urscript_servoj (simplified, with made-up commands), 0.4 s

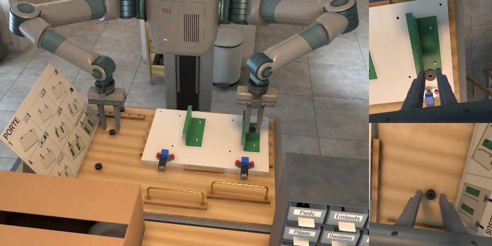R joints 105 44 -115 122 -89 72 74, 510 -214 853, 0 0 -100, 2 -100 0, 41. L joints 119 53 -123 116 -79 74 57, 534 310 918, 0 -1 -100, -1 100 -1, 24. Torso joints 629. Base. Camera 1726 241 1935, -76 -11 -65, -14 99 -1
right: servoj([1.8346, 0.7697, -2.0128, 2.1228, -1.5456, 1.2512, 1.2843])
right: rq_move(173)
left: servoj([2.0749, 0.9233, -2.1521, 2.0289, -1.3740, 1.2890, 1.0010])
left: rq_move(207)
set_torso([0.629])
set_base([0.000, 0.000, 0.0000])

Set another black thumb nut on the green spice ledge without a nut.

right: servoj([1.8357, 0.7694, -2.0127, 2.1232, -1.5449, 1.2526, 1.2849])
left: servoj([1.9797, 0.9733, -2.1441, 2.0442, -1.4712, 1.2599, 0.9919])
left: rq_move(255)
